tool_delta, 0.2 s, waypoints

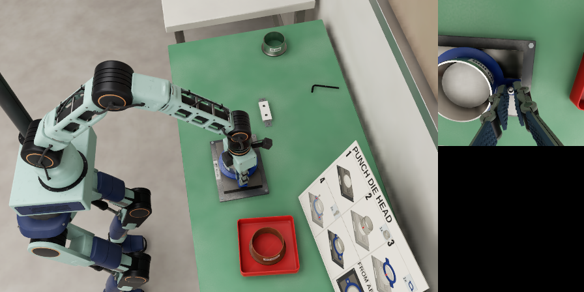R -40 1379 744, -1 100 0, 46 1 -89, 11. Base. Camera 1446, -7 85 53, 100 8 0

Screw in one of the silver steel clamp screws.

R502499500500500463515 B500500500
